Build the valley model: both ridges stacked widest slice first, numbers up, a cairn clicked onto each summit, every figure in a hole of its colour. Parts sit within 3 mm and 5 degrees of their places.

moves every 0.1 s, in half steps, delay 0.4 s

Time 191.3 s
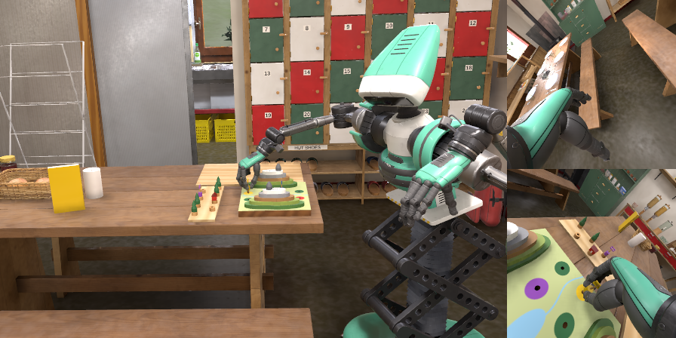C517 R489664729493600501405494468006t515535624i524555626m506558626r490542556l478542551e589606776 L586604501500600500596500527096t515512623i521394624m504394625r487393622l472396602e664613532

R500508500
R500504500
R500502500
hold
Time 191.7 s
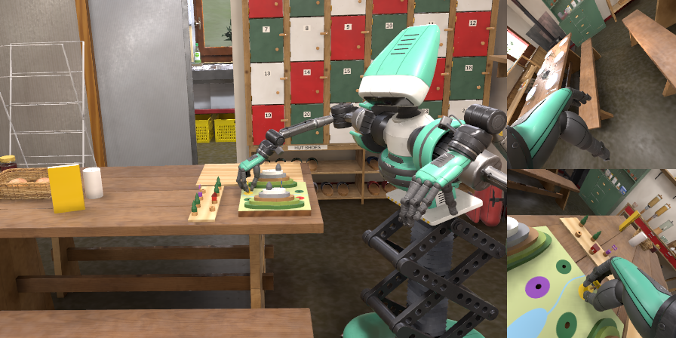C517 R489667729493600501405494468006t515535624i524555626m506558626r490542556l478542551e588606776 L586604501500600500596500527096t515512623i521394624m504394625r487393622l472396602e664613532

hold
Rt500506498i499497499m500496498
Rt500499500i500499500m500499500
Ri500501500m500501500
Rt500499500i500502500m500502500
Rt500498500i500503500m500503500
Rt500497500i500503500m500503500
Rt500496500i500508500m500504500r500500503l500499503
Rt500496500i499506500r500499504
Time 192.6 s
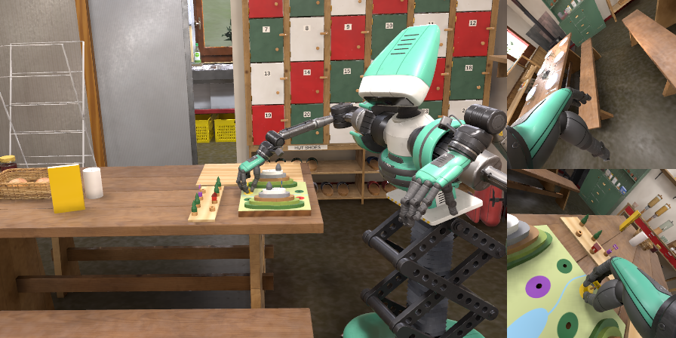C517 R489668729493600501405494468009t515533624i525555626m506559626r490542556l478542551e588605776 L586604501500600500596500527096t515512623i521394624m504394625r487393622l472396602e664613532

Rt500496500r500497504l501498506
Rt500497500r500499505l500499503
R501488502m501500500l500500503
R501470502r500500504l500500502
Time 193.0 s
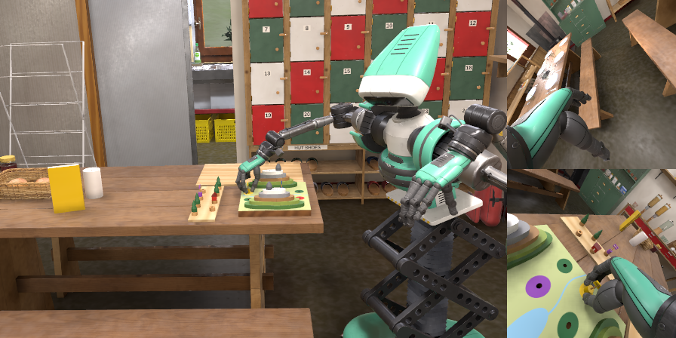C517 R489668729493600501405494468017t515530624i525562626m506563626r490542558l478541552e588605776 L586604501500600500596500527096t515512623i521394624m504394625r487393622l472396602e664613532

R494446500t500501501r500500502
R485424497t500503500r500500502l500500501
R452432493l500500501
R407466489500502497500r500500501
